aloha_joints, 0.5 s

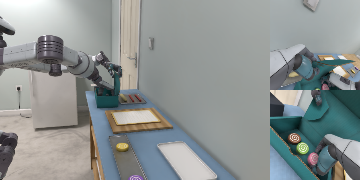R joints -35 139 57 105 58 -53 72, 824 -156 31, 1 -9 -100, 99 11 0, 38, tips 21 18 154, 21 99 155, 9 54 93. L joints 104 30 -55 75 102 -53 31, 914 -19 181, -28 -80 -53, -95 32 3, 1, tips 27 -46 151, 32 -68 153, 6 -66 154. Torso joints 275. Base. Camera 459 -1631 531, 35 90 -26, 94 -35 3
[1.810, 0.524, -0.956, 1.308, 1.772, -0.918, 0.533, 0.01, 0.027, -0.046, 0.151, 0.032, -0.068, 0.153, 0.006, -0.066, 0.154, -0.616, 2.433, 0.988, 1.838, 1.009, -0.923, 1.263, 0.32, 0.021, 0.018, 0.154, 0.021, 0.099, 0.155, 0.009, 0.054, 0.093, 0.275, 0.000, 0.000, 0.000]

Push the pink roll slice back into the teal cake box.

[1.803, 0.519, -0.966, 1.300, 1.765, -0.919, 0.532, 0.00, 0.026, -0.072, 0.140, 0.030, -0.052, 0.145, 0.006, -0.055, 0.149, -0.618, 2.435, 0.988, 1.832, 1.012, -0.919, 1.258, 0.14, 0.022, 0.028, 0.153, 0.023, 0.088, 0.154, 0.009, 0.054, 0.090, 0.275, 0.000, 0.000, 0.000]
